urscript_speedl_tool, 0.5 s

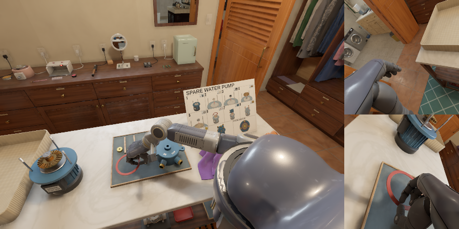R -149 617 406, 0 100 0, -100 0 2, 0, tips 18 35 106, 19 53 109, 6 45 66, -10 42 59, -22 41 53. L -558 346 -107, -1 100 0, 89 1 -45, 96, tips 15 12 123, 21 -106 124, 4 -106 125, -13 -107 122, -28 -104 102. Base. Head -43 40. Camera 663, 0 63 77, 100 0 0

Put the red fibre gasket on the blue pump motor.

speedl(in_tool([0.000, -0.001, -0.025, 0.00, 0.00, 0.00]), a=5) # right
rq_move(255) # right
set_thumb([0.000, 0.000, 0.000]) # right
set_index([0.000, 0.000, 0.000]) # right
set_middle([0.000, 0.000, -0.002]) # right
set_ring([-0.002, 0.000, -0.002]) # right
set_little([0.000, 0.000, -0.002]) # right
speedl(in_tool([0.000, 0.000, 0.000, 0.00, 0.00, 0.00]), a=5) # left
rq_move(0) # left
set_thumb([0.000, 0.000, 0.000]) # left
set_index([0.000, 0.000, 0.000]) # left
set_middle([0.000, 0.000, 0.000]) # left
set_ring([0.000, 0.000, 0.000]) # left
set_little([0.000, 0.000, 0.000]) # left
set_base([0.000, 0.000, 0.000])
set_head([0.00, 0.00])
